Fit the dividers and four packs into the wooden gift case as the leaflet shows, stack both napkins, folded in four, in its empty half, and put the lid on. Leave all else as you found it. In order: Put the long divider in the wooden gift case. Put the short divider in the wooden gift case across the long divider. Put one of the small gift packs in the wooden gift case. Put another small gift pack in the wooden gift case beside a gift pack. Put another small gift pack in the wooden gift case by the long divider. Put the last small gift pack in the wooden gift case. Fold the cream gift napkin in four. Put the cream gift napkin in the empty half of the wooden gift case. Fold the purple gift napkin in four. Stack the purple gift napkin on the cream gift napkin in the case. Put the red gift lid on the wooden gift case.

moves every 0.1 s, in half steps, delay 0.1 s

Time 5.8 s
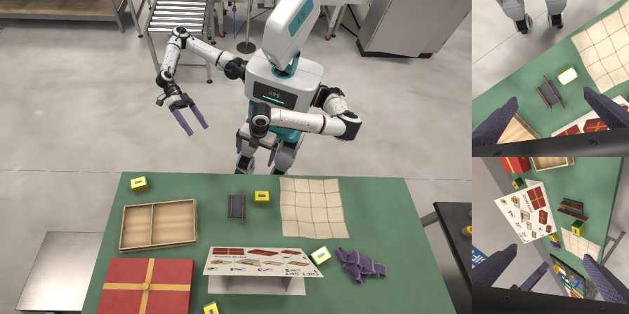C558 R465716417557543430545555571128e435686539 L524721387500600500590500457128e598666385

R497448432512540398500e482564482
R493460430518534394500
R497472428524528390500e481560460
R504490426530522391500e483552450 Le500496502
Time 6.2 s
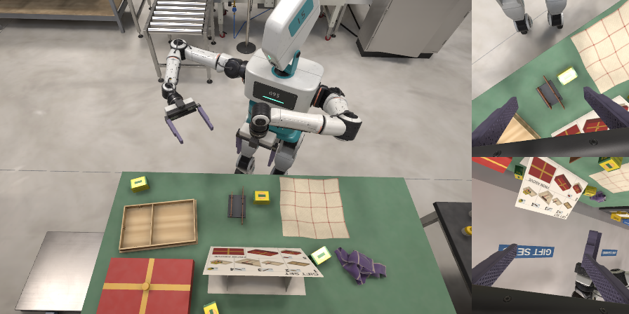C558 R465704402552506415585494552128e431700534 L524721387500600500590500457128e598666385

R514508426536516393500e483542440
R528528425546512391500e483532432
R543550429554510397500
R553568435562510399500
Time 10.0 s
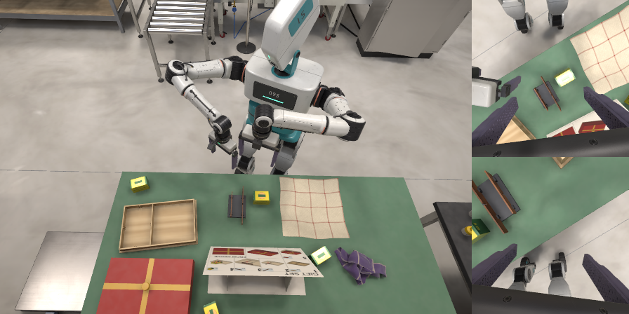C558 R490766413500600500426500567128e441677465 L528723386500600500593500463128e603666384

L598540478500456500500
R500500502500500500460 L603542476502454500500
R500500502500500500460 L605544474502452500500
R500500500500500500460 L605544474500452498500e600526516
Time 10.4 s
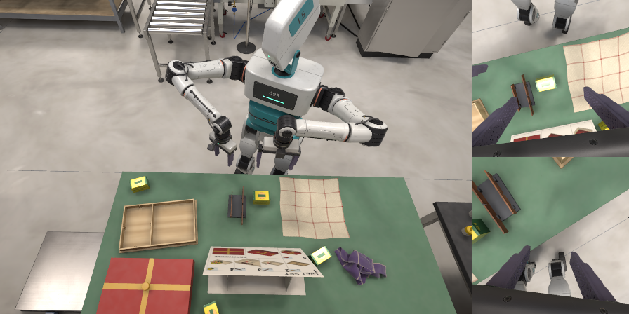C558 R490766412500600500426500567067e441677465 L549732382499600500600501495128e624671382

R500500500500500500479 L603544476500452498500e596526524
R500500500 L603544476500452498500
L605544476500454498500
L606544480500454498500
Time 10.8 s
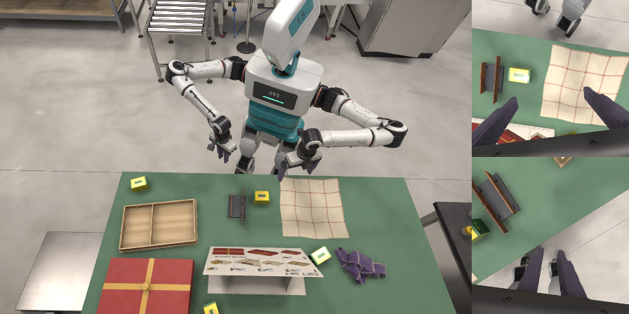C558 R490766413500600500426500567027e441678465 L572742376499600500595501533128e647678387

L606544484500452498500
L606544486500452498500
L606544490500452500500
L606544496500454500500
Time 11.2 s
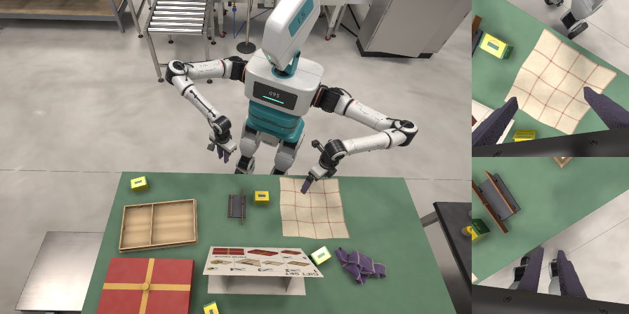C558 R490766412500600500426500567027e441678465 L595752372499600500577501564128e666689398

L600542502500456498500
L590536506500462498500
L566526505500472498500
L542516503500480498500
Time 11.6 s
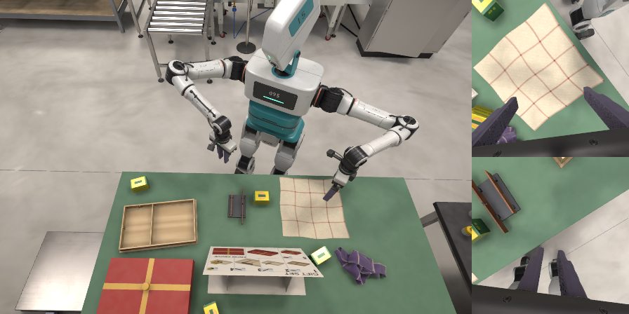C558 R490766412500600500426500567027e441678465 L617761372499600500551501586128e680701415

L520508500
L506502500
hold
hold
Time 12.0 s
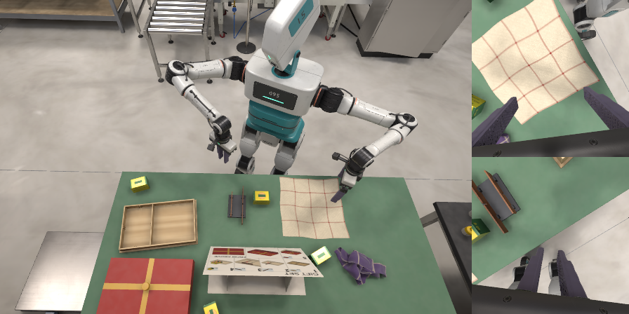C558 R490766412500600500426500567027e441678465 L623763373500600500543500590128e682703419

B500500497
B500500489
B500500477
L498500500 B500500465
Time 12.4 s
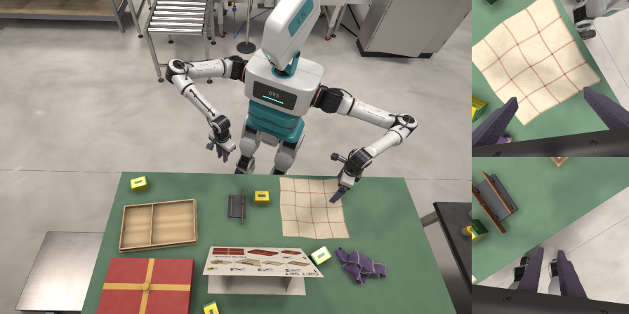C558 R489766414500600500427500569027e441678467 L621763371500600500545500589128e681703418

R498500502 B500500454
L498500500 B500500445
B500500438
B500500432
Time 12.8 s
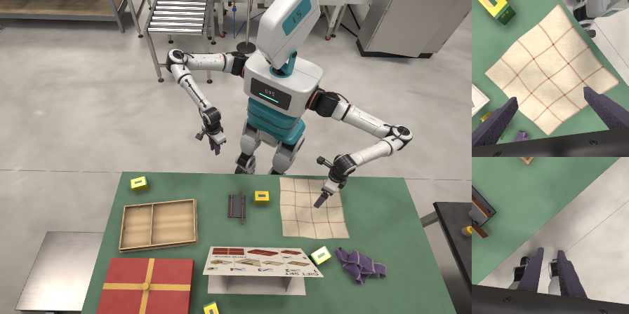C558 R478766426500600500438500579027e438678484 L602763364500600500558500581128e670703402

B500500427
L498500500 B500500425
B500500425
B500500427
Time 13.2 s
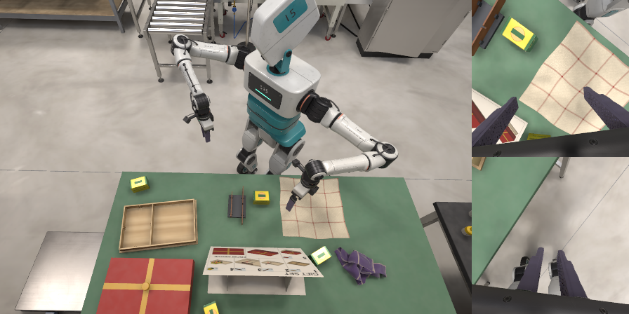C558 R466766447501600500458500591027e440678511 L572763358500600500575500566128e648703380

B500500431
B500500436
B500500444
L502500498 B500500453
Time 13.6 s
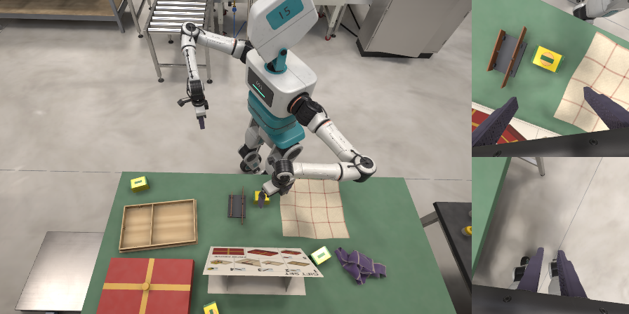C558 R459766468501600500477500597027e447678537 L545763359500600500587500549128e622703365

B500500464
B500500475
R500500498 L502500500 B500500487
B504500496
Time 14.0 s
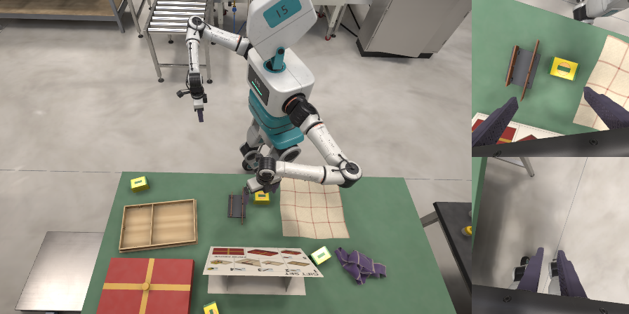C558 R457766479501600500487500599027e454678551 L532763362500600500592500540128e607703359

B514500500
B528500501
L496502498 B542500500
B552500500
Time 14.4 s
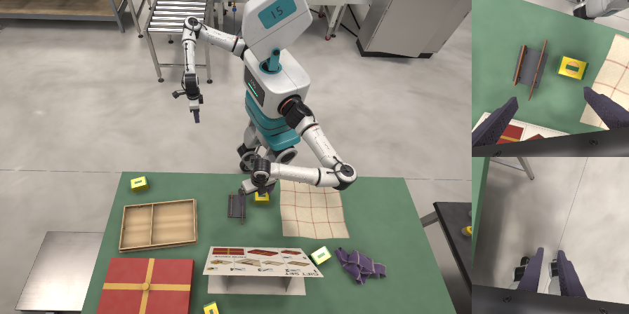C558 R450766475500600500487500599027e449678548 L525763359499600500592501540128e601703356

B556500500
B556500500
B553500500
B545500500
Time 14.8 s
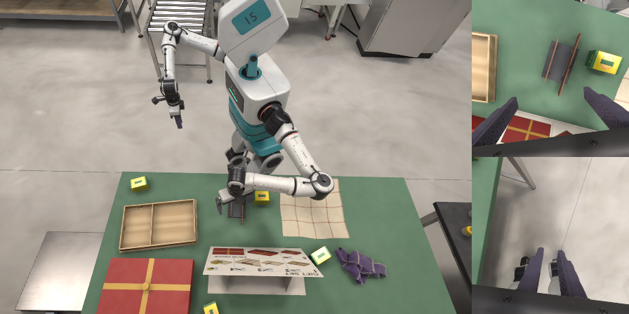C558 R427766465501600500487500599027e427678539 L502763348500600500592500540128e580703347

B533500500
R504498500500500502500 B519500500
B506500501
B499500506
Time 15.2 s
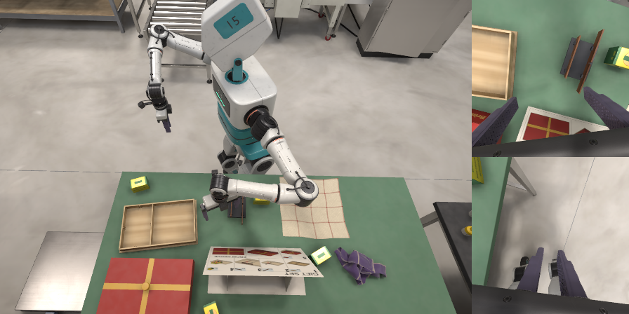C558 R415766460500600500487500599027e412678532 L490764343500600500592500540128e565703340

B498500513
B500500521
B501500528
B501500535
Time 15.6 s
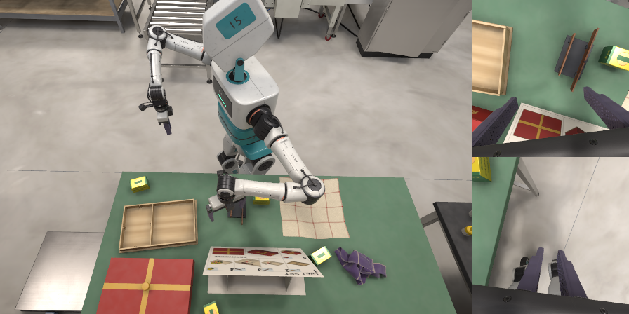C558 R417766455500600500482500598027e410677528 L497763342500600500590500544128e570703342

L502500500 B500500541
L502500500500498500500 B500500548
R500500498 L502500500 B500500554
B500500560
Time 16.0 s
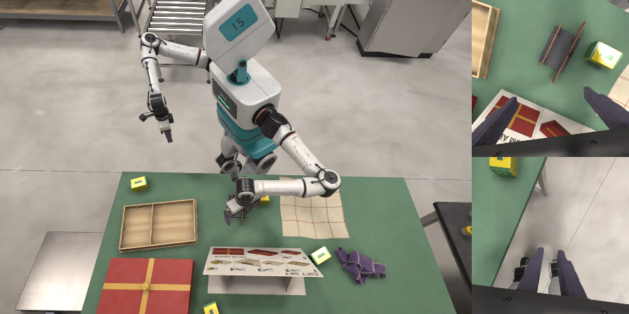C558 R420766441500600500469500595027e404677514 L515763340500600500582500557128e586703349

B500500564
L502500500 B500500569
B500500573
B500500576
